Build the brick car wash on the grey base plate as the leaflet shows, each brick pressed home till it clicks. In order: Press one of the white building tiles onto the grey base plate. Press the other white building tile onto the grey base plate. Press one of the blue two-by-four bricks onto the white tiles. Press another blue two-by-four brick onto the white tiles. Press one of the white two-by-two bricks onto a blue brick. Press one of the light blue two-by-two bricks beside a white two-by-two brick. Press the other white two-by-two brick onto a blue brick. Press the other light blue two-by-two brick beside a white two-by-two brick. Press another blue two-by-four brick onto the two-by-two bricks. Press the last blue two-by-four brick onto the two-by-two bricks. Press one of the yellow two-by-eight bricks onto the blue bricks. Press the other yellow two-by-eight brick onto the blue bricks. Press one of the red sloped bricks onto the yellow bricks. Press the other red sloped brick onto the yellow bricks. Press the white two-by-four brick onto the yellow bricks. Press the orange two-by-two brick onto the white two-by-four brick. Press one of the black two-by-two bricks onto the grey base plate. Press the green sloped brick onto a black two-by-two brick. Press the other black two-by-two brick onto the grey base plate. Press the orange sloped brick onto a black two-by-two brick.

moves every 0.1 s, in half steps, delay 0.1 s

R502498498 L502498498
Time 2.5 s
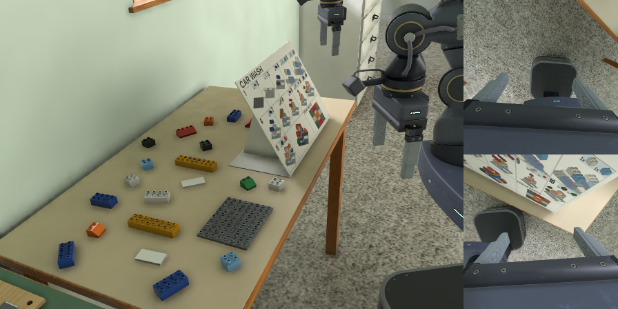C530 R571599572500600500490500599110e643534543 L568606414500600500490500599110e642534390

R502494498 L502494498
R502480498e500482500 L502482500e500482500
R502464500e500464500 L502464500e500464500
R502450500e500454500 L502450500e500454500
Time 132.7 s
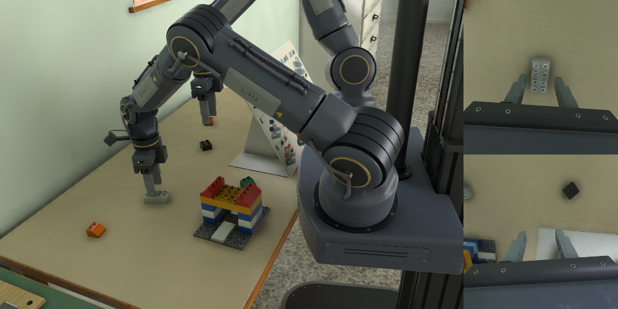C530 R476629526500600499525500597049e537521533 L441655476500600500509500600048e486549432

R482520623502490502500
R484524623502490502500
R487526620500492500500
R489532620500492500500
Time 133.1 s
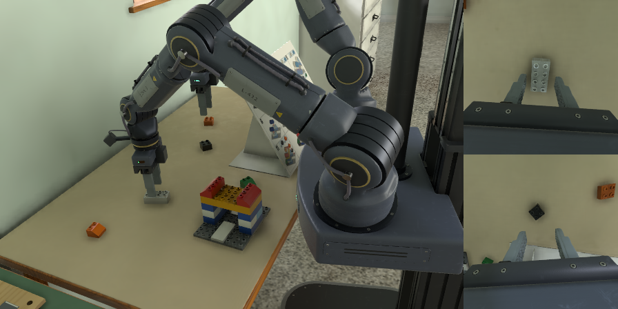C530 R473634552500600500519501598049e533528542 L441655476500600500510500600048e486549432

R489538618502492500500
R492542615502492500500
R496550605502492500500
R499556591502492502500
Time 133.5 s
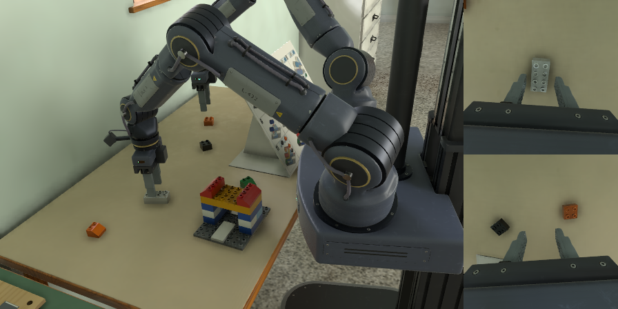C530 R470642577501600499513501599049e528539553 L441655476500600500510500600048e486548432

R498556565
R497546534
R500534512
R502522502
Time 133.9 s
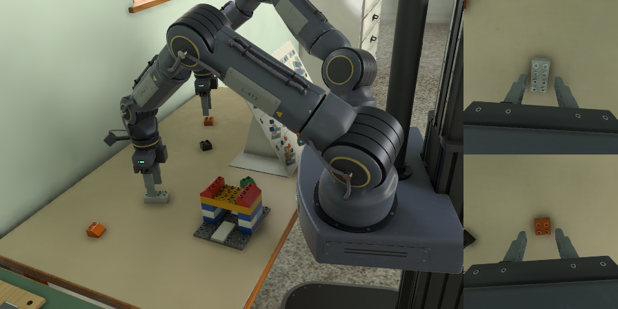C530 R470654589500600499510501599049e525548558 L441655476500600500510500600048e486548432

hold
R500502498
hold
hold
hold
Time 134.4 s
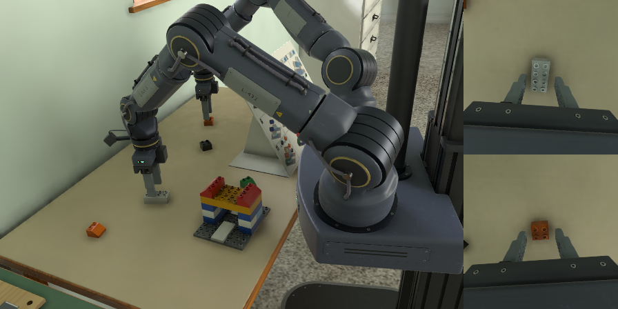C530 R470656589499600500510500599049e524549558 L441655476500600500510500600048e486548432

hold
hold
R501496494 L501498496
hold
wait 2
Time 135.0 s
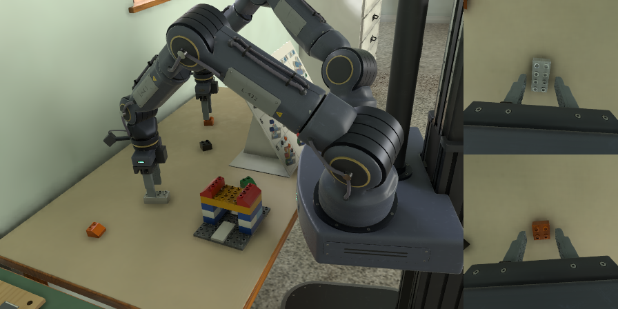C530 R470656589499600500511500599049e524549558 L441655475500600500509500600048e486548432

L503514496
L505526497
L505530497
L502522498
L503514496
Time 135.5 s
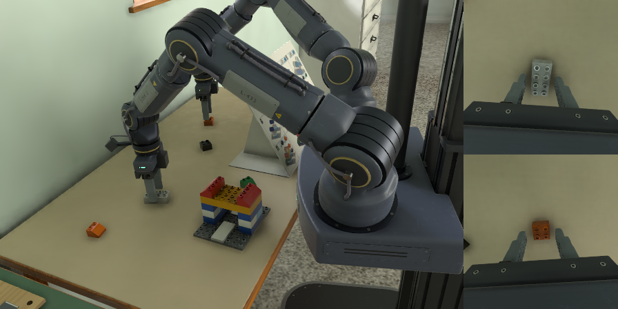C530 R470656589499600500510500599049e524549558 L441660475500600500510500600048e484551433

L500506498500498500460
L500500498500498500460
L502500498500500500460
L502498498
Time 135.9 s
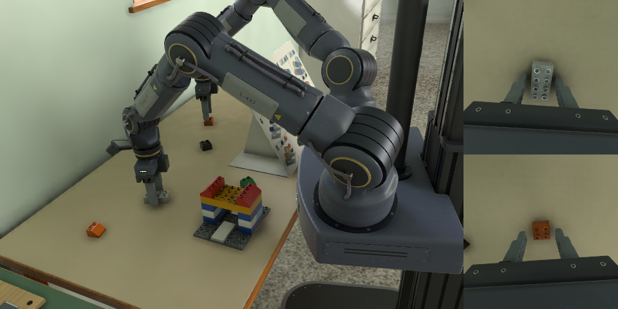C530 R470656589499600500510500599049e524549558 L441662475500600500509500600048e484552433

L502498498500500500460
L500498498502500500469
L500496498
L505478497
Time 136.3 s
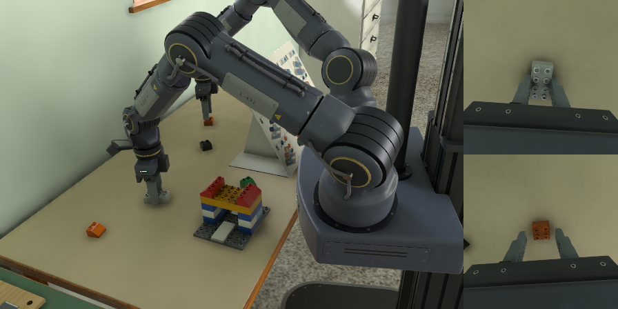C530 R470656589499600500510500599049e524549558 L441662475500600500509500600031e484552433

L511456494500502500500
L527432485500506500500
L546418474500510500500
L566420462500514500500
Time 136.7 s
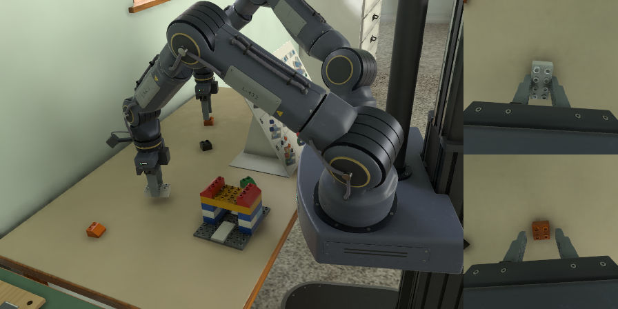C530 R470656589500600500510500599049e524549558 L445651473500600501512500599031e490541428

L582426453498518500500
L593436449498520500500
L598446446498522498500
L603456442500522498500
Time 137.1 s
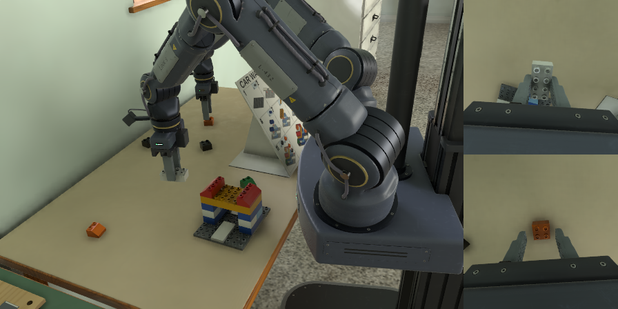C530 R470656589500600500510500599049e524549558 L462637464499600500525500597031e502525417

L605464441500522498500
L600476444498522500500
L594486447498520500500
L573500459500516498500
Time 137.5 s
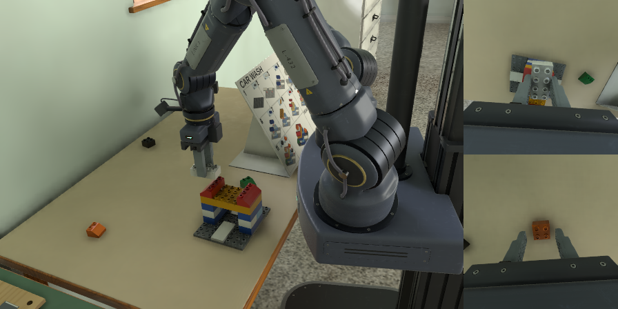C530 R470656589500600500510500599049e524549558 L483630453499600500540500592031e516516405

L548512473500510498500
L525518485
L509514494500502500500
L502508498
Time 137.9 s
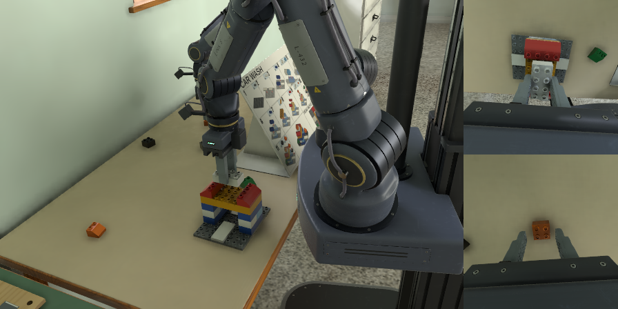C530 R470656589500600500510500599049e524549558 L492633448500600500545500589031e517515403

hold
hold
hold
L503504496
L503510494498500500500
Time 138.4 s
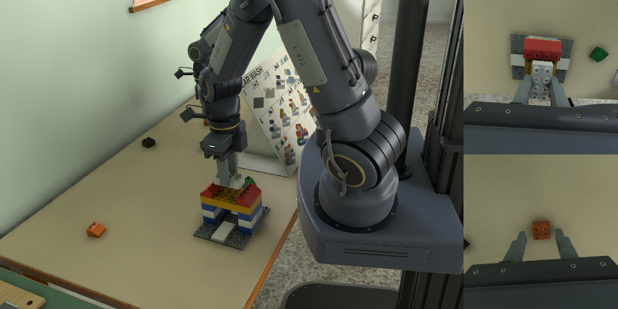C530 R470656589499600500510500599049e524549558 L492634448500600500546500589031e517515403

L503512494e485508503
L500510498e487508502
L500506498e491504502
L500502500
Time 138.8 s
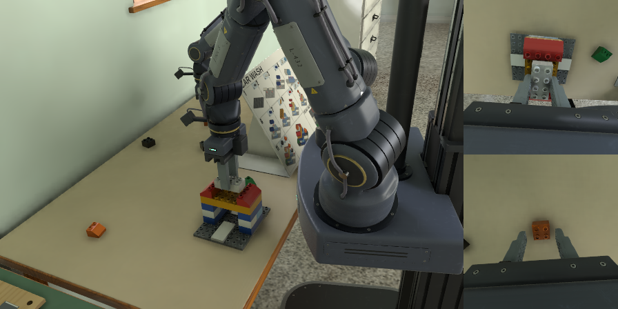C530 R470656589499600500510500599049e524549558 L492636447500600499546501589031e515517404

L505502497
L507502495
L505504497
L498502500
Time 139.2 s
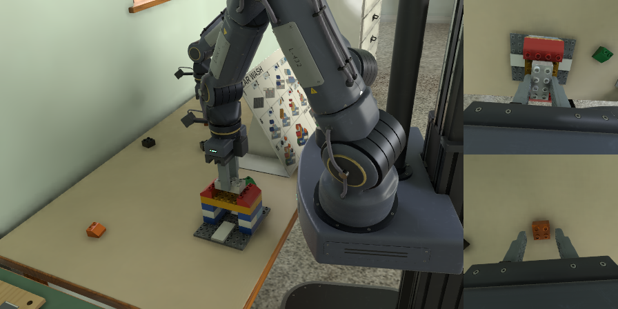C530 R470656589499600500510500599049e524549558 L492637447500600499546501589031e515517404

L498504500
L500504498
hold
L503500496
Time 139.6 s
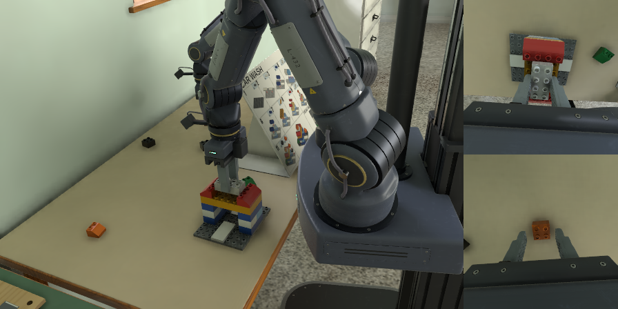C530 R470656589499600500510500599049e524549558 L492638447500600499546501589031e514517405

hold
hold
L502504498
L502508498
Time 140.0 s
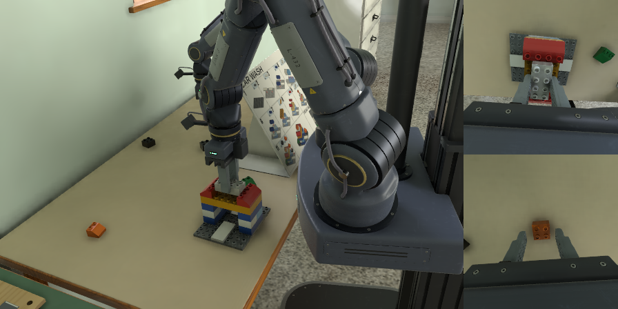C530 R470656589499600500510500599049e524549558 L492638447500600499546501589031e514517405

L500512498
L500512498
L501508496
L501502494
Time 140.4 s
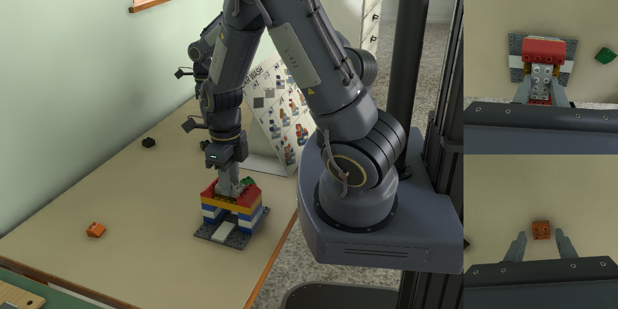C530 R470656589499600500510500599049e524549558 L492640447500600499546501589031e512518407

L502500498
L503500505
L502500500
L499502494
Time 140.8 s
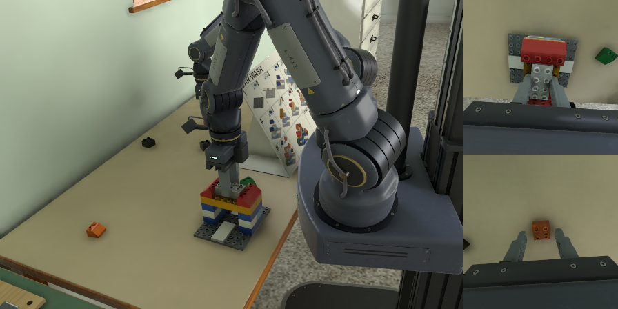C530 R470656589499600500510500599049e524549558 L492640448500600499546501589031e512518407

L499508494
L501516496
L502522498
L502526498
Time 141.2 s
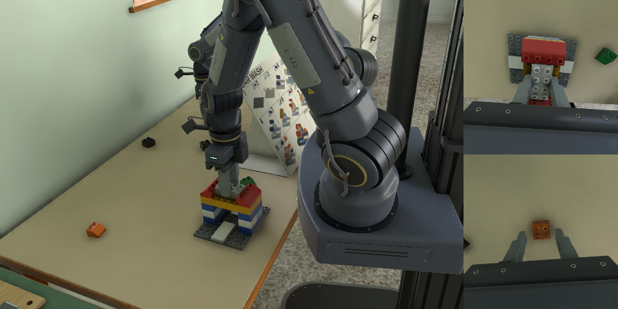C530 R470656589499600500510500599049e524549558 L492641447500600499546501589031e512518408

L502522498
L502520498
L502512498
L502504498
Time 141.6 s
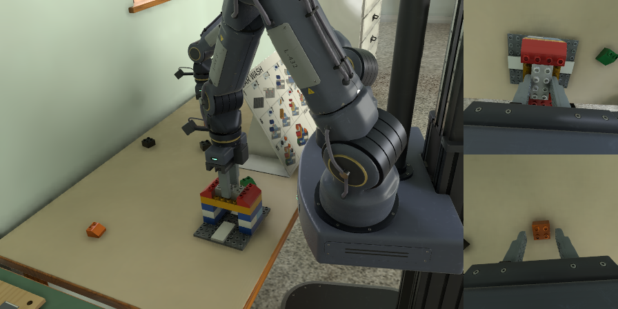C530 R470656589500600500510500599049e524549558 L492641447500600499546501589031e512518408

L502502498
R502496498500498500500
hold
hold
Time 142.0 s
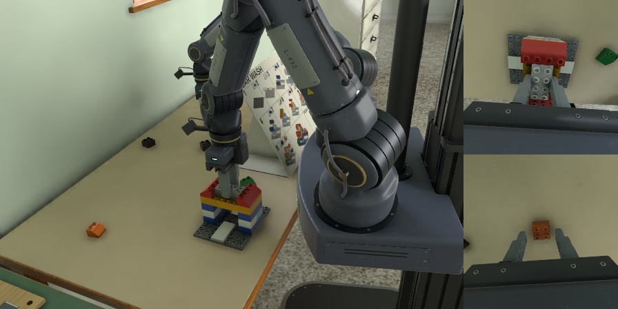C530 R470656589500600500510500600049e524549558 L492641447500600499546501589031e512518407

R502512498
R504524499500502500500
R504528501
R502520500
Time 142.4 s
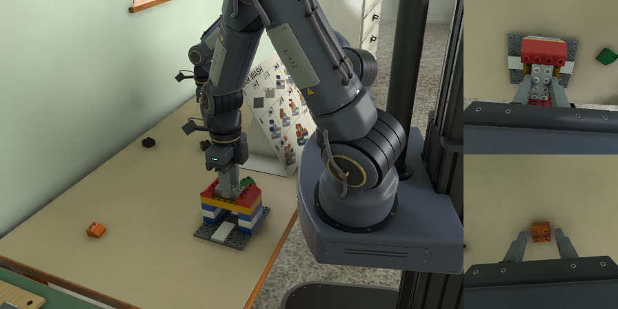C530 R470660589500600500510500599049e523551559 L492641447500600499546501589031e512518408

R502514498
R502506498500500500460 L502502498500500498511
R500500498500500500460
R500498498500500500460
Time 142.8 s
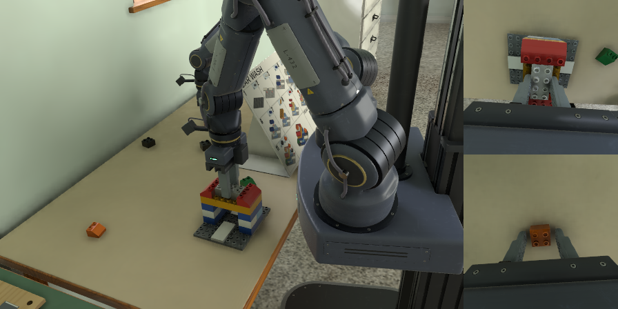C530 R470662589500600499510501599049e523553560 L492641447500600499546500589031e512518407

hold
hold
R502498498502500500466
R502494498 L500496498
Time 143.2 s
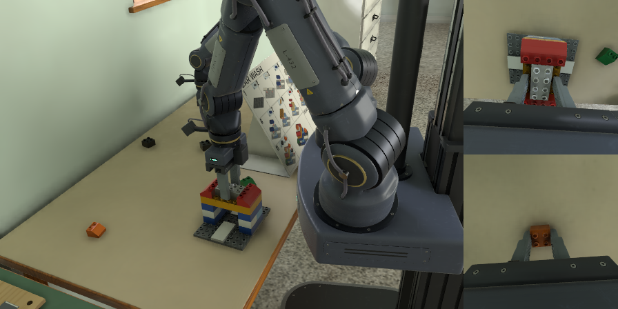C530 R470662589500600500510500599031e522552559 L492641447501600499546500589042e511518408

R501476494500500500500 L499480496
R500454488 L493460495500502502500
R499430463500502500500e520454479 L478440486500506502500
R498418438500504500500 L457430478500512500507
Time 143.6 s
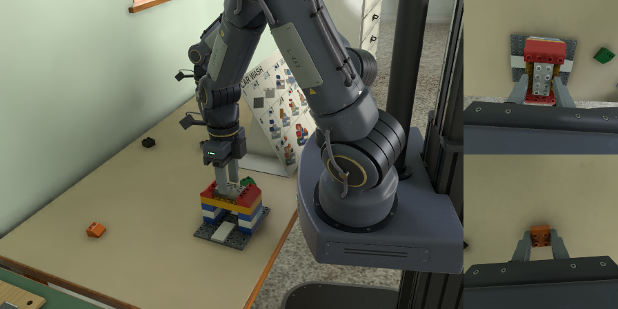C530 R470654586500600500511500599031e525547557 L490634446500600499547501588042e515516402

R497418410500506500500 L433434465502518500500
R500432394500508500500 L420448458500520500500
R502444384500508500500 L409462454500524500500
R503454380498508498500 L405474453500524500500
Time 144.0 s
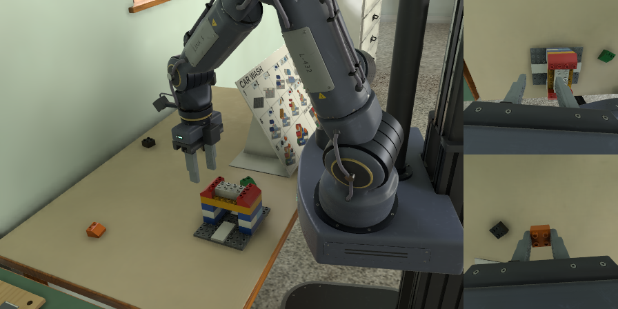C530 R470639565499600501516500599031e530533547 L474622439500600500560500580049e517516393

R504460372498510498500 L400484450500526500500
R508468373498510500500 L404494451500526500500
R511472370500510500500 L407504454500526502500
R512476372500510500500 L419512458500522502500
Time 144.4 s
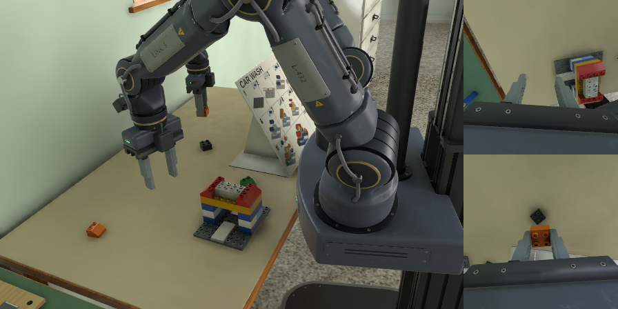C530 R471632539500600500523500597031e533525536 L453621428501600500574499568049e508521391

R514480372500508500500 L439520470500516502500
R518484373498508500500 L463526481500510502500
R521486370498510500500 L483522493
R523488372498510500500 L496514497
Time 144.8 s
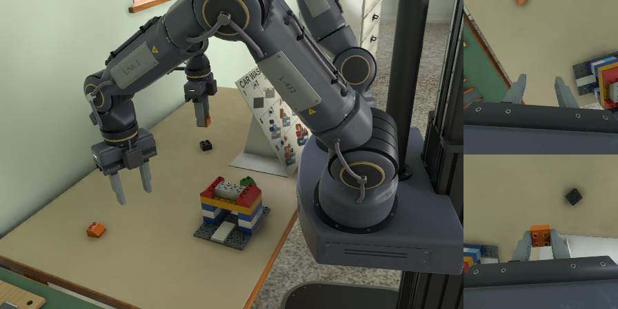C530 R474628512500600500530500595031e533520526 L443626424500600500579500561049e502526391

R527490371498510500500
R529494373500510500500 L502502500
R531496372500510500500
R535500372500510500500
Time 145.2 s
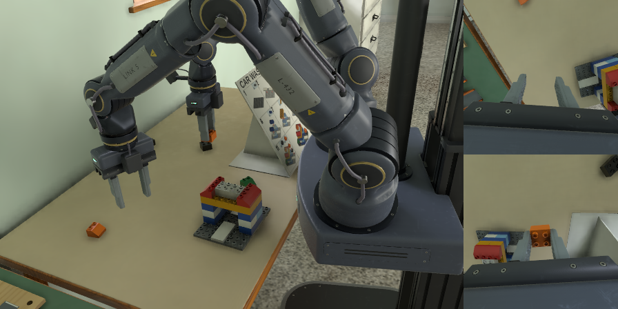C530 R480627485500600501537500593031e532518514 L443627424500600500579500561049e501526391

R536502377498510500500
R538504377498510500500
R536506385498508500500e485506438
R537512395500508500500e487510440
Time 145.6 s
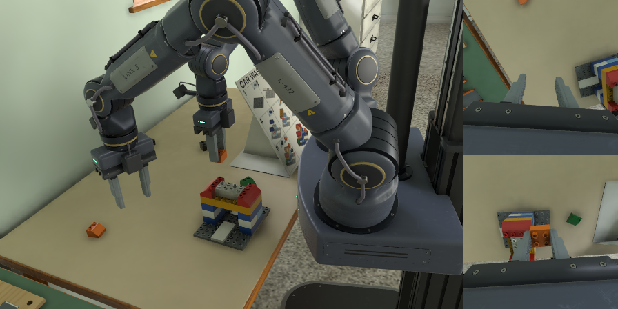C530 R487628459500600500543500590031e530518500 L443627424500600500579500561049e501526391

R529516422e489510449
R521518445498504502500
R512516472
R505514493
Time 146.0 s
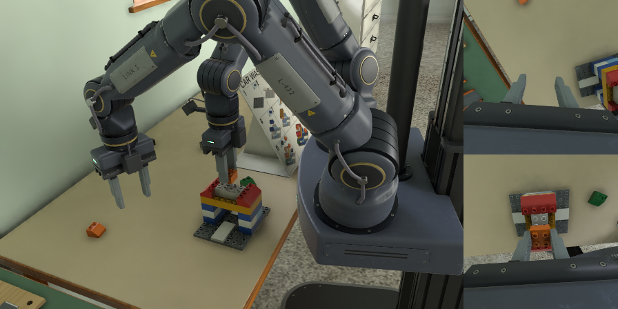C530 R491632447500600500546500589031e528520492 L443627424500600500579500561049e501526391

R502508500500500500500
hold
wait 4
R503500505 L504498503
hold
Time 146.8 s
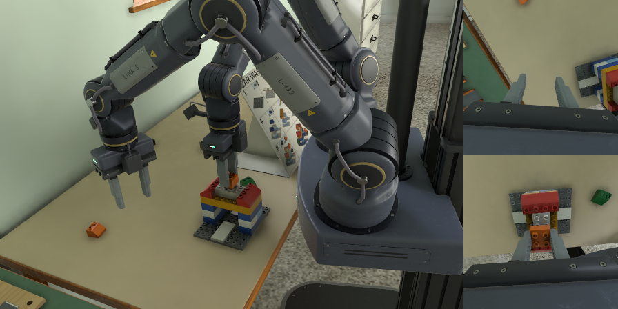C530 R491633447500600500546500589031e527521491 L443627424500600500579500562049e501526391

hold
L502498502
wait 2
R502502502
R502506502498502498500
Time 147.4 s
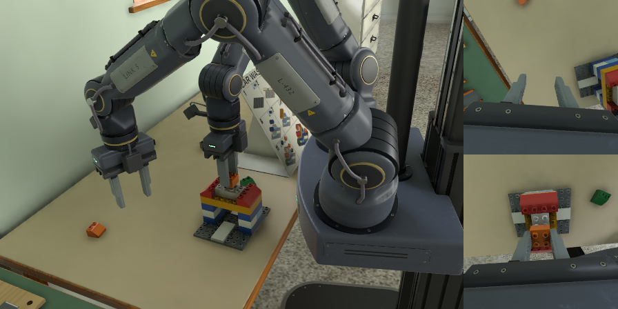C530 R492633447500600500546500589031e527521491 L443627424500600500579500561049e501526391

R502510502
R500512502500500500500
R504508501
R506502499
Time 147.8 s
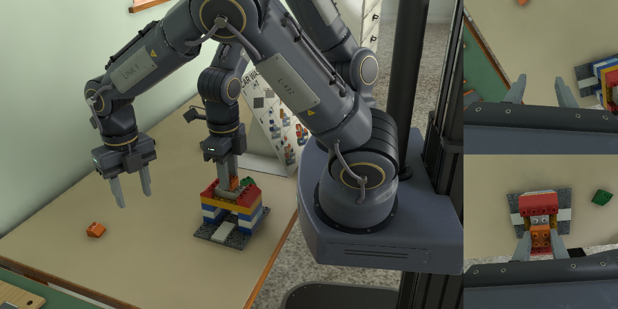C530 R491636447501600500546500589031e526521491 L443627424500600500579500561049e501526391

R506500503
R503500507
R499500504
R498502498
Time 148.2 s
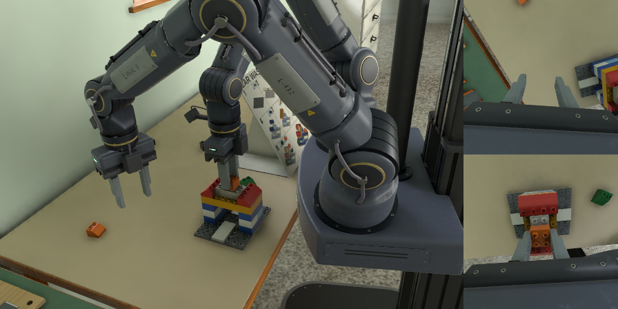C530 R492636448501600500546500589031e526521491 L443627424500600500579500561049e501526391

R499506496
R502510498
R502514500
R502516500
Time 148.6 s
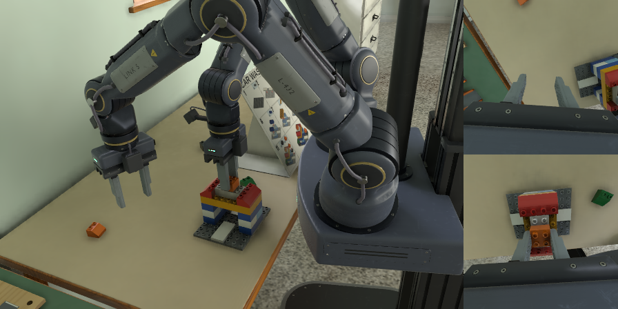C530 R492636448500600500546500589031e526522490 L443627424500600500579500561049e501526391

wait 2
R502506500
R502502500
hold
R502500500
hold
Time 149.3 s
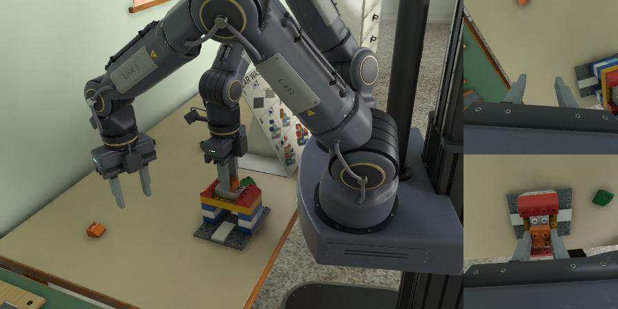C530 R492636448500600500546500589031e526522490 L443627424500600500579500561049e501526391

hold
R502500500500500500511
hold
hold
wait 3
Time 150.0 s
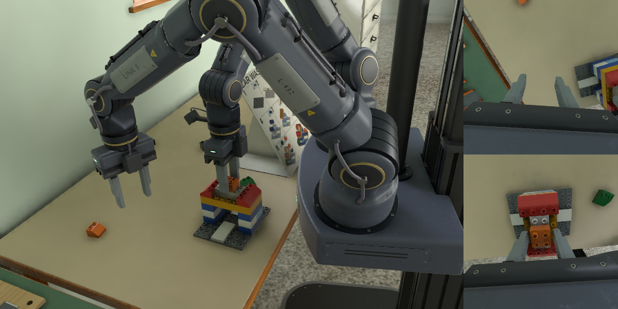C530 R492637447500600500546500589042e526522490 L443627424500600500579500561049e501526391

R502488502
R501466506
R498444522498494498500
R491428547498488498500
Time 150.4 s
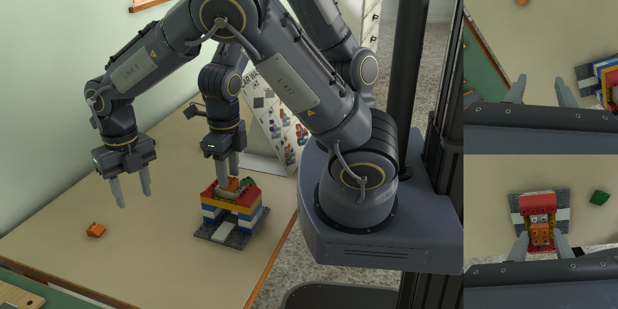C530 R491630449501600499545500589042e529519494 L443627424500600500579500561049e501526391

R485434579499480496507
R478452606497474493500
R474478623497468493500
R474498625499468494500
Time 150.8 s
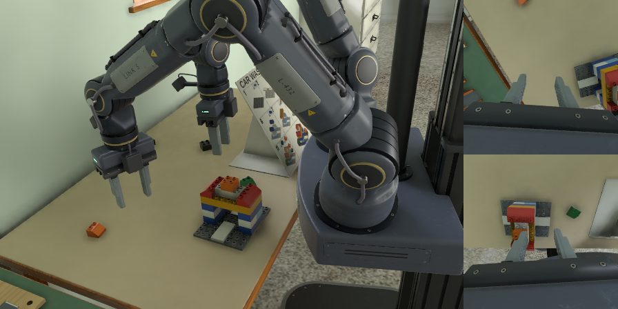C530 R486620470505600498528501596049e534517511 L443627424500600500579500561049e501526391

R474514623499468494500
R474524623500468492500
R474532625502468492500
R474538623501468494500
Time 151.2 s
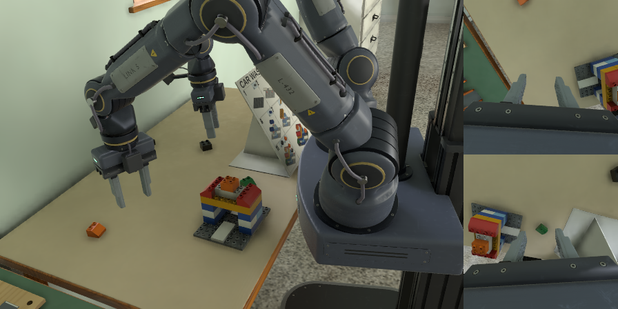C530 R481625496511599499505501600049e532520523 L443627424500600500579500562049e501526391

R475542619501468494500
R475548619501468494500
R476554615501470494500
R476558614503472494500
